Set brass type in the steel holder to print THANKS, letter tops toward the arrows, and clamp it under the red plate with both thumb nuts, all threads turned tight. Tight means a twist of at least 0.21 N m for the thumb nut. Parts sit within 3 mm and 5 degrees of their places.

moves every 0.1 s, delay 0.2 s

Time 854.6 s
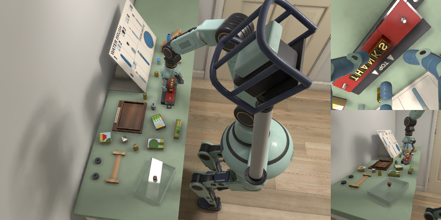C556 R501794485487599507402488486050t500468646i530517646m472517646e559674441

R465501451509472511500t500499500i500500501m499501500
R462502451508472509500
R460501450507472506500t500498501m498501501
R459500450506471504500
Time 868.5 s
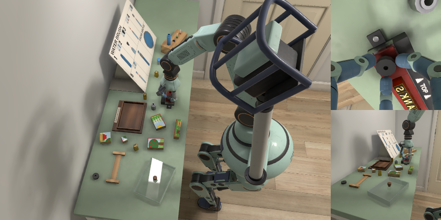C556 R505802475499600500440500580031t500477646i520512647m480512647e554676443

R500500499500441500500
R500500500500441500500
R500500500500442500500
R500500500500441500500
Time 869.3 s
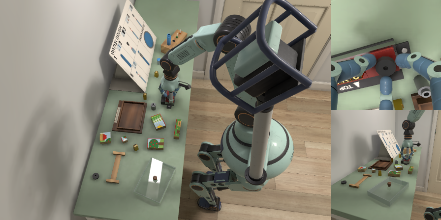C556 R505802475500600499433500426031t500477646i520512647m480512647e554676443

R500500500500441500500
R500501500500441500500
R500504500500441500500
R500506500500446500500
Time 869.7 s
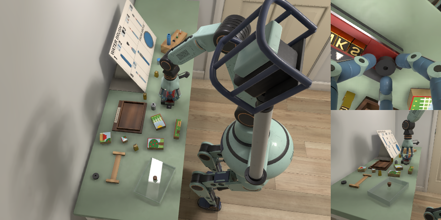C556 R505802475500600499515499401031t500477646i520512647m480512647e554676443

R500504500500467500500
R500502500500487500500
hold
Rt500499501
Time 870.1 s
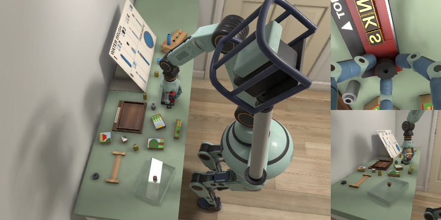C556 R505803475501600500563499422031t500477646i520512647m480512647e553677443

R500500500t500504501i495497500m505497500
R500498500500501500500
R500497500500502500500t500505500i498499500m505497500
R500497500500502500500t500501499i499499499m502498499
R500498500500506500500t500505498i495497498m506496497
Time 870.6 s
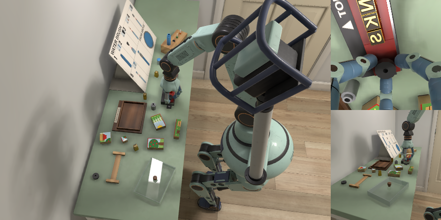C556 R505803475500600500562500422025t500479647i517510647m482511648e553676443

R500499500500526500500t500508496i490494495m510494494
R500500500500547500500t500510496i488493494m513492493
R500500500500557500500m512492494
R500499500500559500500
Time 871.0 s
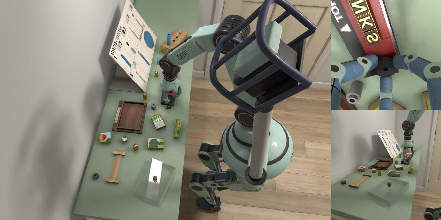C556 R505803474500600500539500408023t500480647i516509646m484510647e554676443

R501499500500559500500
R501499500500558500500
R501499500500559500500
R501499500500558500500
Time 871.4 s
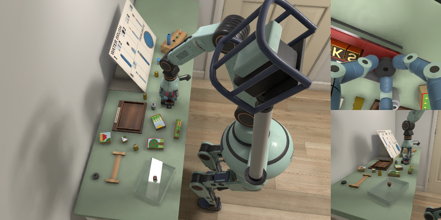C556 R505803475500600500454500411022t500481646i516509646m484510647e554676443

R500499500500559500500
R500500500500559500500
R501500500500559500500
R501499500500558500500
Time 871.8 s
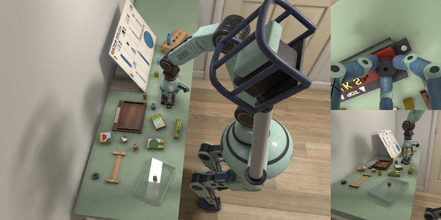C556 R505803475500600500402500479022t500481646i516509646m484510647e554676443

R500499499500559500500
R500500499500559500500
R500500500500559500500
R500499500500559500500
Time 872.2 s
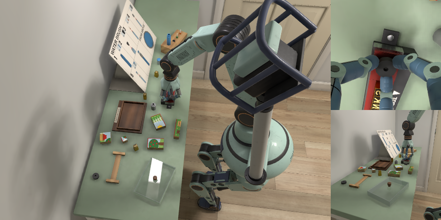C556 R505803475500600500422500562022t500481646i516509646m484510647e554676443

R500499500500559500500
R500500500500559501500
R500500499500559501500
R500499499500559500500
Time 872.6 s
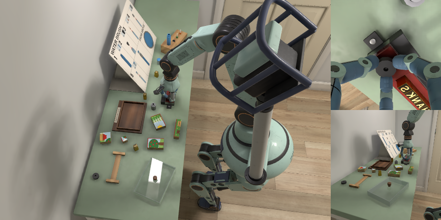C556 R505803475500600500498500600022t500481646i516509646m484510647e554676443

R500500500500558500500
R500500500500558500500i489495495m511491494
R500499500500559500500
R500500500500559500500
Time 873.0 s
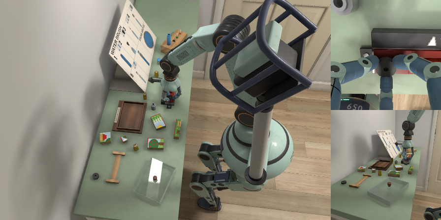C556 R505803475500600500576500565022t500481646i516509646m484510647e554676443

R500500500500559500500
R500499500500555500500
R500500500500535500500
hold
